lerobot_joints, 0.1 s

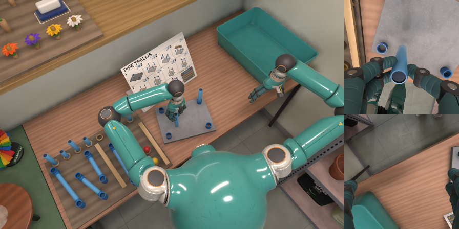R joints 91 96 -54 116 112 -101 -45, 375 -342 1099, 0 0 -100, 0 100 0, 126, tips 0 -75 146, 12 74 147, -12 74 147. L joints 97 51 -64 113 -83 97 17, 401 87 1006, 0 1 -100, 41 -91 -1, 11, tips 0 14 144, 12 -14 146, -12 -14 146. Torso joints 465. Base. Camera -183 181 2093, 48 -6 -88, -17 -98 -3
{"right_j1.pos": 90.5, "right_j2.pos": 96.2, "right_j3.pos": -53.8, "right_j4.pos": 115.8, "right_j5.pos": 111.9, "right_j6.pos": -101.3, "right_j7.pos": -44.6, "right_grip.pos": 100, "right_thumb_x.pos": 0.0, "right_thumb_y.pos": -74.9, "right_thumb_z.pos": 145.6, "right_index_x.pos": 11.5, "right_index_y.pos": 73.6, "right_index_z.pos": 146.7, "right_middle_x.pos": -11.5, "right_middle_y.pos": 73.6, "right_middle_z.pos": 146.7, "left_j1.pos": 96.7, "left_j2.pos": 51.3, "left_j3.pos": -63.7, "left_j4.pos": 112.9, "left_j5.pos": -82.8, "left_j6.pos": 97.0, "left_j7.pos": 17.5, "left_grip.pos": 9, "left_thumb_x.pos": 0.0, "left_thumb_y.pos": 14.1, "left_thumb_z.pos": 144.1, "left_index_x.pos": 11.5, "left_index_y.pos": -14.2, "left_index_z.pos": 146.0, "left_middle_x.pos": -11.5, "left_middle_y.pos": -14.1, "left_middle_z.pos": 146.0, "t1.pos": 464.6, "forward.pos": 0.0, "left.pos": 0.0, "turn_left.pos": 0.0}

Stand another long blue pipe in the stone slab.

{"right_j1.pos": 90.6, "right_j2.pos": 96.3, "right_j3.pos": -53.7, "right_j4.pos": 115.8, "right_j5.pos": 111.9, "right_j6.pos": -101.2, "right_j7.pos": -44.7, "right_grip.pos": 100, "right_thumb_x.pos": 0.0, "right_thumb_y.pos": -74.9, "right_thumb_z.pos": 145.6, "right_index_x.pos": 11.5, "right_index_y.pos": 73.6, "right_index_z.pos": 146.8, "right_middle_x.pos": -11.5, "right_middle_y.pos": 73.6, "right_middle_z.pos": 146.8, "left_j1.pos": 100.7, "left_j2.pos": 42.6, "left_j3.pos": -65.8, "left_j4.pos": 108.0, "left_j5.pos": -83.0, "left_j6.pos": 96.2, "left_j7.pos": 21.9, "left_grip.pos": 0, "left_thumb_x.pos": 0.0, "left_thumb_y.pos": -12.0, "left_thumb_z.pos": 129.6, "left_index_x.pos": 11.5, "left_index_y.pos": 7.6, "left_index_z.pos": 136.2, "left_middle_x.pos": -11.5, "left_middle_y.pos": 7.7, "left_middle_z.pos": 136.4, "t1.pos": 464.4, "forward.pos": 0.0, "left.pos": 0.0, "turn_left.pos": 0.0}
